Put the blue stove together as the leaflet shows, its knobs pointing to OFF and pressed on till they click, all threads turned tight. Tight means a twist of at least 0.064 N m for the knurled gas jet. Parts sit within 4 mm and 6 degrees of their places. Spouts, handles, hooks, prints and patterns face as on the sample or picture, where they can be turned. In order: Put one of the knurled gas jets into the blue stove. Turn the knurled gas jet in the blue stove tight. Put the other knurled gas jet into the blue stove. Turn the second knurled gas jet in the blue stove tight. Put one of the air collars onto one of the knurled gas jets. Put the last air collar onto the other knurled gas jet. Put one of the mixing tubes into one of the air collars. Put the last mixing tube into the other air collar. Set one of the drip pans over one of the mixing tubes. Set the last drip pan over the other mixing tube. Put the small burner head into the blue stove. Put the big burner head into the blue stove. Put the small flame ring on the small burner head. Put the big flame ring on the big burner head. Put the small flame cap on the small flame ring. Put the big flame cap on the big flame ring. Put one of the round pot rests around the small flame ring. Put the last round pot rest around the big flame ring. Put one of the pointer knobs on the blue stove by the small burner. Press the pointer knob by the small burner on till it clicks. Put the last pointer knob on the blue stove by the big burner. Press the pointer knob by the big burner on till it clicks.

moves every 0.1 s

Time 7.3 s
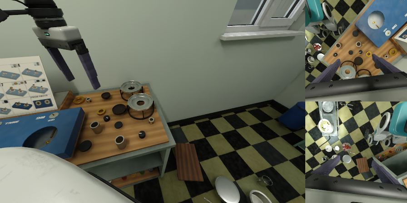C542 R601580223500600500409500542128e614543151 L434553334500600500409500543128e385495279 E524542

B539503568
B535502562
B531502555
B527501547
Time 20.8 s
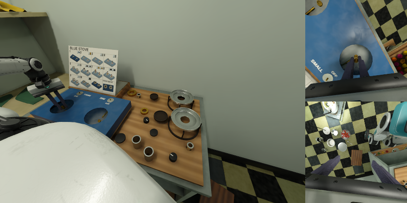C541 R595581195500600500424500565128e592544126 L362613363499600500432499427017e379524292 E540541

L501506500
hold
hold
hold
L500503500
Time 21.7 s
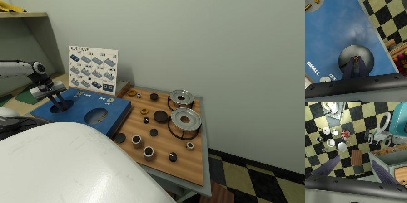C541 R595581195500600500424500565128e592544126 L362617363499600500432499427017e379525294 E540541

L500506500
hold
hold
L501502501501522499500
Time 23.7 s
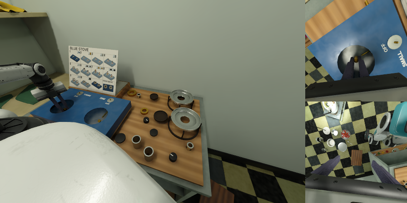C541 R595581195500600500424500565128e591544126 L362618363499600500573501568017e378532292 E540541

L501502500499549500510
L501502500499530500500
hold
L501502500500502500500
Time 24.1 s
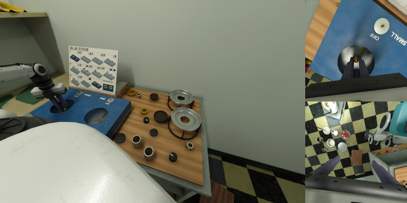C541 R595581195500600500424500565128e592544126 L362618363499600500593501538018e378532292 E540541

hold
hold
L500499499499496500500
L500500500499478500500
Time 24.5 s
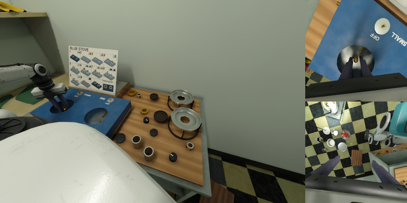C541 R595581195500600500424500565128e592544126 L363618363499600499590501544027e378532292 E540541

L500500500500459500500e500501500
L500500500501451500500
L500500500500450500500
L500500500500450500500
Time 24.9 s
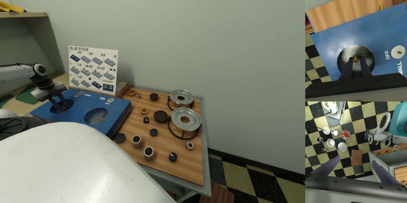C541 R595581195500600500424500565128e592544126 L363618363500600499546501589027e378532292 E540541

L500500500500449500500
L500500500500449500500
L500500501500450500500
L500500500500450500500
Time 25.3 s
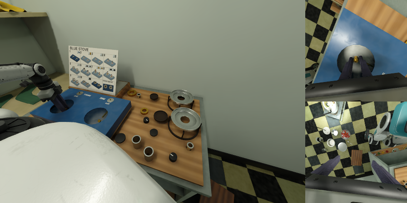C541 R595581195500600500424500565128e592544126 L363618363501600500461501592027e378530293 E540541

L500500500500449500500
L500500500500449500500
L500500500500450500500
L500500500500450500500
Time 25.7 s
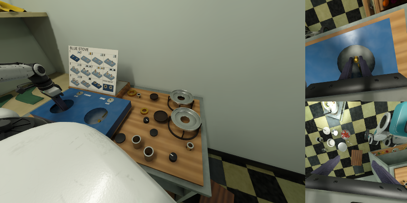C541 R595581195500600500424500565128e592544126 L363618363501600500407500538027e379528293 E540541

L500500500500449500500
L500500500500449500500e500499500
L500500500500450500500
L500500500500450500500
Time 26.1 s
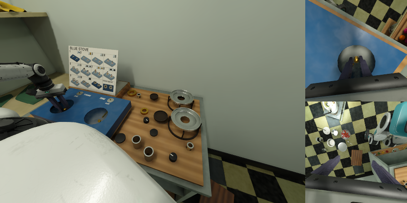C541 R595581195500600500424500565128e592544126 L363619363500600501408500462027e379527293 E540541

L500500500500449500500
L500500500500449500500
L500500500500449500500
L500500500500450500500
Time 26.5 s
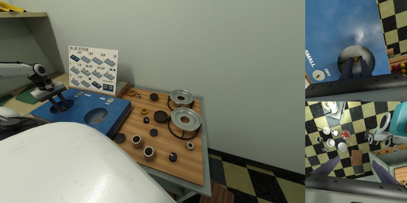C541 R595581195500600500424500565128e592544126 L363619363500600501462500408027e380525294 E540541

L500500500500450500500
L500500500500449500500
L500500500501449500500
L500500500501450500500
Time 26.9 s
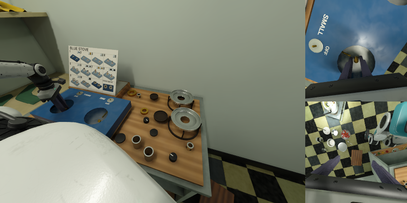C541 R595581195500600500424500565128e592544126 L363619363499600501538501407027e381523295 E540541

L500500500500450500500
L500500500500449500500
L500500500500449500500
L500500500500450500500
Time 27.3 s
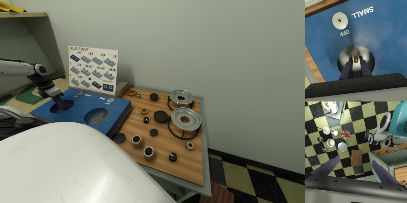C541 R595581195500600500424500565128e592544126 L363618363499600500592501461027e382521297 E540541

L500500500500453500500
L500500500500471500500
hold
L500500500500499500500
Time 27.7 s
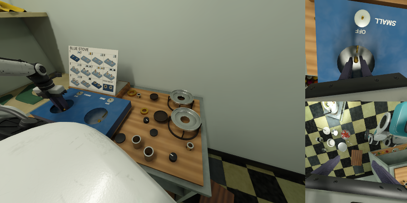C541 R595581195500600500424500565128e592544126 L363619363500600499600500496027e383520298 E540541

L500500500500500500473
hold
hold
hold
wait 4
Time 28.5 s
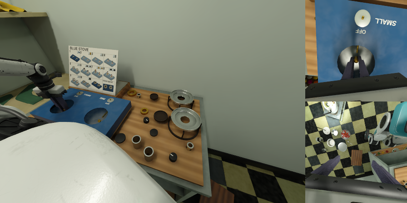C541 R595581195500600500424500565128e592544126 L362619363499600499600501495017e383520298 E540541

L501500500500523500500
L501500500500546500500
L500500500500553500500
L500500500500553500500
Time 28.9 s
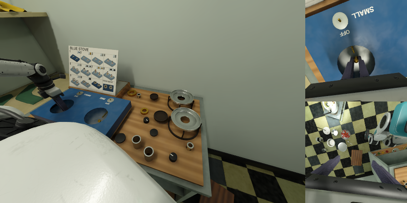C541 R595581195500600500424500565128e592544126 L363619363499600500588501452017e382521297 E540541

L500500500500554500500
L500500500500554500500
L500500500500553500500
L500500500500553500500
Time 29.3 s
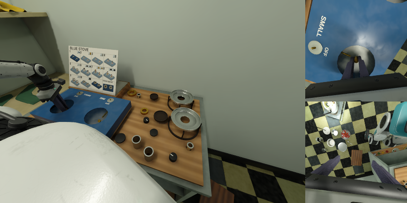C541 R595581195500600500424500565128e592544126 L363619363499600501514501401017e380523295 E540541

L500500500500554500500
L500500501500554500500
L500500501500553500500
L500500501500554500500
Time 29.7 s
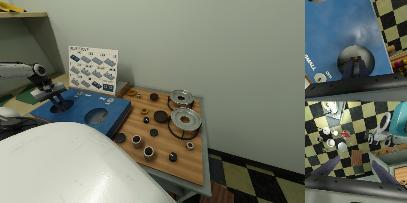C541 R595581195500600500424500565128e592544126 L363619363500600501437501422017e379525294 E540541

L501500501500554500500
L501500501500553500500
L501500501500554500500
L501500501500554500500
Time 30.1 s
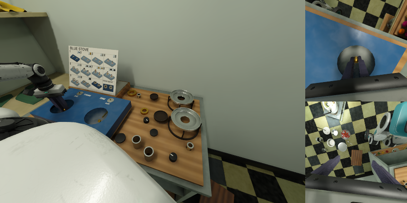C541 R595581195500600500424500565128e592544126 L362619363500600501400501494017e379527293 E540541

L501500501500554500500
L501500501500554500500
L501500501500553500500
L501500501500553500500
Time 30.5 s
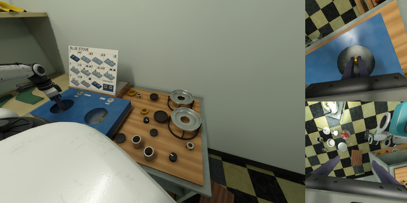C541 R595581195500600500424500565128e592544126 L362619363501600500421501562017e378529293 E540541

L501500501500554500500
L501500500500554500500
L502500500500554500500
L502500500500554500500e499505499
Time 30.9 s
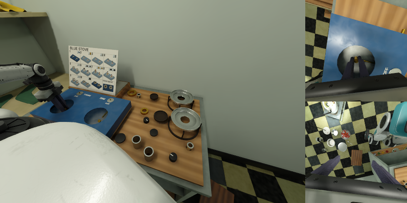C541 R595581195500600500424500565128e592544126 L362619363501600500492500600017e378531292 E540541

L501500500500554500500
L501500500500554500500
L501500500500554500500
L501500500500550500510
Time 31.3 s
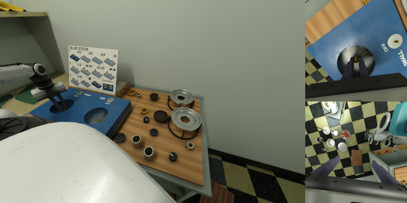C541 R595580195500600500424500565128e592544126 L362618363500600499568501573017e378532292 E540541

L501500500500530500509
L501500500500510500500
hold
hold
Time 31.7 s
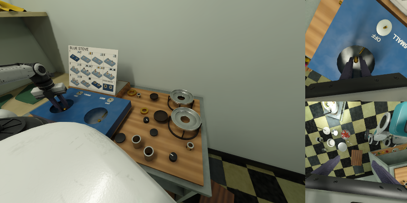C541 R595580195500600500424500565128e592544126 L363618363500600499590501543026e378532292 E540541

hold
L499500499500496500500
L500500499500478500500
L500500499500459500500
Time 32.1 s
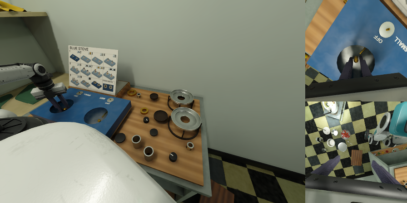C541 R595580195500600500424500565128e592544126 L363618363500600499583501556026e378532292 E540541

L500500500500451500500
L500500500500450500500
L501500500500450500500e500499501
L501500501500449500500
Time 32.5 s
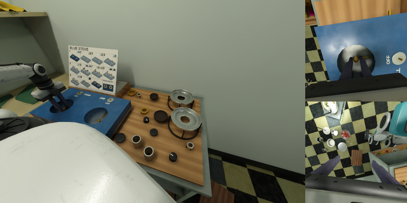C541 R595580195500600500424500565128e592544126 L363618362500600499522501598026e378531292 E540541

L500500500500449500500
L500500500500450500500
L500500500500450500500
L500500500500449500500
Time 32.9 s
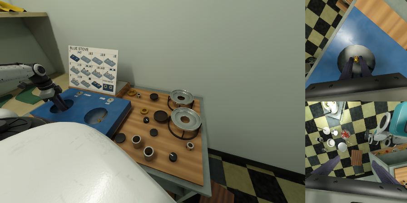C541 R595581195500600500424500565128e592544126 L363619363501600500447500585026e378530293 E540541

L500500500500449500500
L500500500500449500500
L500500500500449500500e500499500
L500500500500450500500
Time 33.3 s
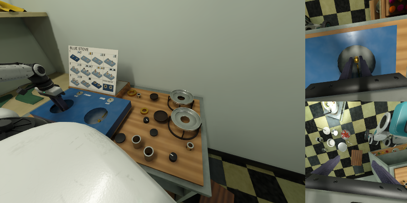C541 R595580195500600500424500565128e592544126 L363619363500600501402500522026e378528293 E540541

L500500500500450500500
L500499500500449500500
L500500500500449500500
L499500500500450500500
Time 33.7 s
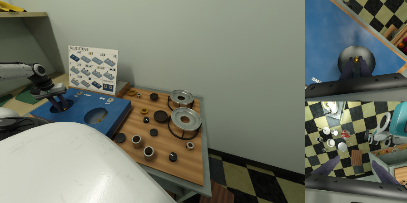C541 R595580195500600500424500565128e592544126 L363618363500600501411500455026e379526293 E540541

L500500500500450499500
L500500500500449500500
L500500500500449500500
L500500500500450500500
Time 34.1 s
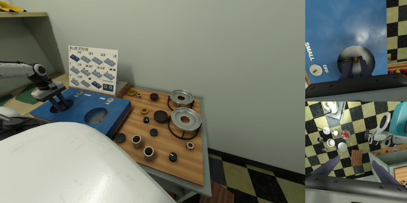C541 R595580195500600500424500565128e592544126 L363618363500600500477500403026e380524294 E540541

L500500500500450500500
L500500500500449500500
L500500500501449500500
L500500500500450500500
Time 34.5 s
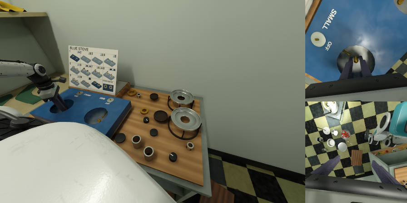C541 R595580195500600500424500565128e592544126 L363618363499600500552501415026e381522295 E540541

L500500500500450500500
L500500500500449500500
L500500500500449500500e501498502
L500500500500453500500
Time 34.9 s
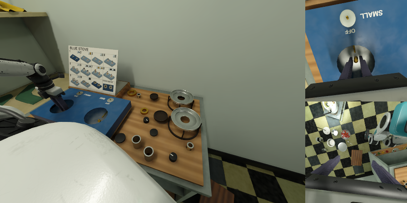C541 R595581195500600500424500565128e592544126 L362619363499600500597500477026e382520297 E540541

L500500500500471500500
L500500500
hold
L500500500500500500474
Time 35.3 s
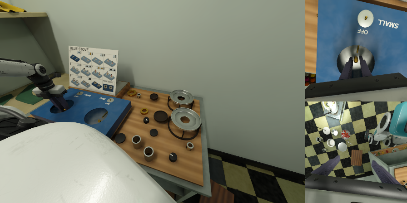C541 R595581195500600500424500565128e591544126 L363619363500600499600500502026e382520298 E540541

hold
hold
hold
hold
hold
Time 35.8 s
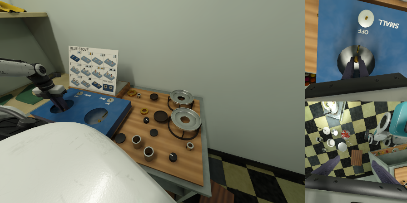C541 R595581195500600500424500565128e592544126 L362619363500600500600500502017e382520298 E540541

L501500500500522500500
L501500500500544500500
L501500500500550500500
L501500500500551500500
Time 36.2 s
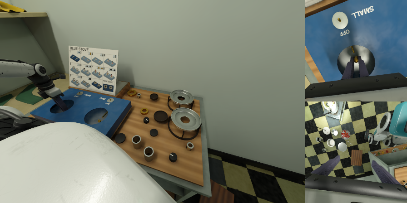C541 R595581195500600500424500565128e592544126 L362619363499600500583501444017e382521296 E540541

L501500500500551500500
L501500500500551500500
L501500500500551500500
L501500500500551500500
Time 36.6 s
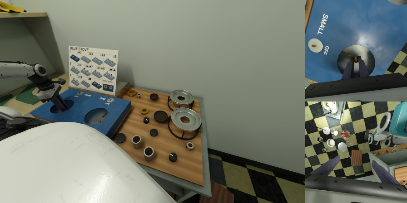C541 R595581195500600500424500565128e592544126 L362619363499600500529501404017e380523295 E540541

L501500500500551500500
L501500500500551500500
L501500500500551500500
L501500500500551500500
